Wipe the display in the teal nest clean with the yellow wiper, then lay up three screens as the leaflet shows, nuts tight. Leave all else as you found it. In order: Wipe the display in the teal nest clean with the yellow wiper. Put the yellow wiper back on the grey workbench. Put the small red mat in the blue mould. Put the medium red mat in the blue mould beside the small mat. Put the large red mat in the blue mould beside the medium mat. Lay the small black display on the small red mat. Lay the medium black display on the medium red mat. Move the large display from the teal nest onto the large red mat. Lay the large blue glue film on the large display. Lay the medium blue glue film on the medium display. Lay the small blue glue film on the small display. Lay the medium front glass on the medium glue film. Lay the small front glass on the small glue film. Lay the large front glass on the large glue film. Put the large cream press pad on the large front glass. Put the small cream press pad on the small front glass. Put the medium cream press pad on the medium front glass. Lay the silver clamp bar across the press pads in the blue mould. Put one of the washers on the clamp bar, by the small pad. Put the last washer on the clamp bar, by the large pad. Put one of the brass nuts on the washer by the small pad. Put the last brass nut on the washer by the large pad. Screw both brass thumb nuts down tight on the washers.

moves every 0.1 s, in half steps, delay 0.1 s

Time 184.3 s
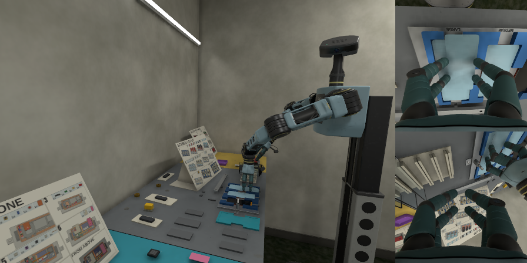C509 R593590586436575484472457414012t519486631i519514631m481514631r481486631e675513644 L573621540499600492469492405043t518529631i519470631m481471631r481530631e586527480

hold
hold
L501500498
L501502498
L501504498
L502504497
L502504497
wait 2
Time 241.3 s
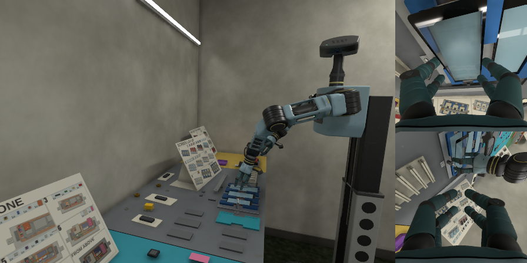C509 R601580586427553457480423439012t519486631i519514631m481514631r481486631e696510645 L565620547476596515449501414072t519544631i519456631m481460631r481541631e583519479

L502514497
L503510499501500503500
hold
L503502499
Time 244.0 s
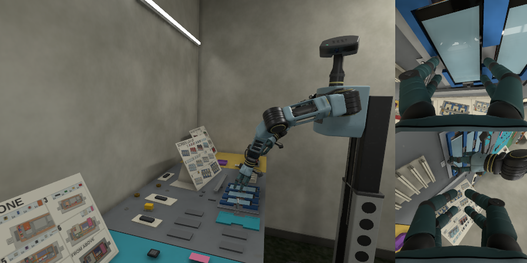C509 R602579588428556459478425438012t519486631i519514631m481514631r481486631e697509645 L564620547474595515449500414078t519547631i519453631m481453631r481547631e583519479

R534472545512506484500 L499436497
R538466553513506482500 L496426495501500498500t500496500i500505500m500504500r500496500e485450482
R549458566514506476500e571456482 L480414483499498495500t500489500i500512500m500511500r500488500
R558450578517506471500 L459404471496496491500t500489500i500512500m500511500
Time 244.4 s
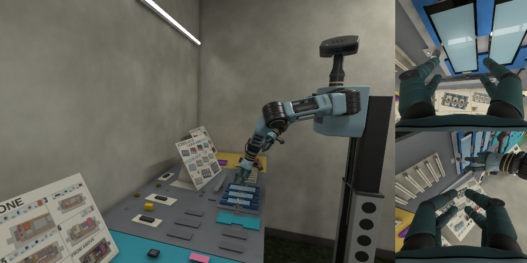C509 R607575597432564466469432434012t519486631i519514631m481514631r481486631e705501643 L563610547474595516449500414069t519543631i519458631m481456631r481543631e581512476

R567442588519506467500 L438400456494494487500t500489500i500512500m500511500r500489500
R569438592522508467500 L426400449491494483500t500489500i500511500m500512500r500489500
R570438594523508465500 L419402445491494483500t500498500i500502500m500503500r500497500
R570438597523508465500 L415402443491494483500t500498499i500503499m500503499r500497499
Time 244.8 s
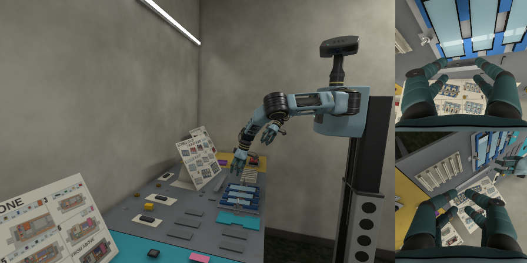C509 R618566613443579477454447429012t519486631i519514631m481514631r481486631e719493637 L553594539481598511452500412044t519530631i519470631m481469631r481531631e579503468

R568438601523510465500e546478465 L414402445491494483500t500498499i500502499m500502499r500498499
R570440602524510463500e538486471 L415402443490494482500i500503500m500503500r500497500
R569438603524510463500 L417404444490494482500r500498500
R569438603524510463500 L417404444491494483500t500498500m500503500r500498500
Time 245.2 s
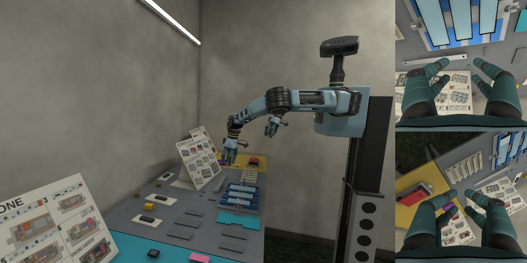C509 R630555631461592492441468425012t519486631i519514631m481514631r481486631e726490631 L537576529492600504455500411040t519528630i519472631m481471631r481528631e579498464

R569440603524510463500 L426414449493494484500t500499501i500502500r500498500e500476519
R568440601526512464500 L436424455494496487500i500501500r500499500e501478526
R562446592524512468500 L451442464493496491500t500499500i500503500m500502500r500498500e501486526
R554452581521510473500 L468458476496498495500i500501500m500501500r500500501
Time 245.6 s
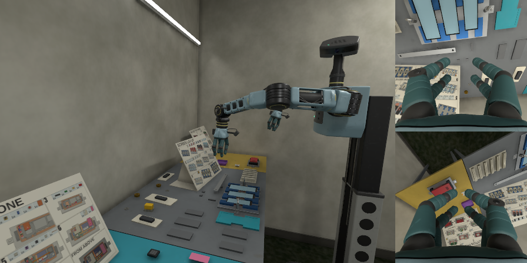C509 R641546647478597505433489426012t519486631i519514631m481514631r481486631e728488629 L527565522499600501457501410037t519527631i519474631m481473631r481527631e579495466

R542464562516508477500 L483476485i500499500r500500501
R530474543512506484500 Li500499500r500501500
R518484525
hold
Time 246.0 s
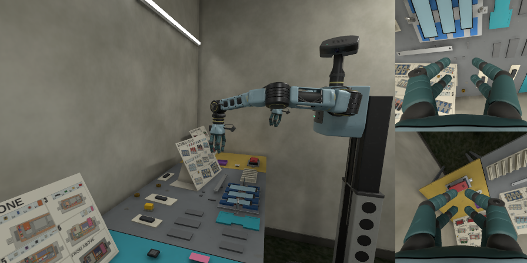C509 R645543654486598511431498428012t519486631i519514631m481514631r481486631e727486629 L525563521500600500457500410037t519527631i519473631m481473631r481527631e579495467

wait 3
R501498498
hold
hold
L500500496
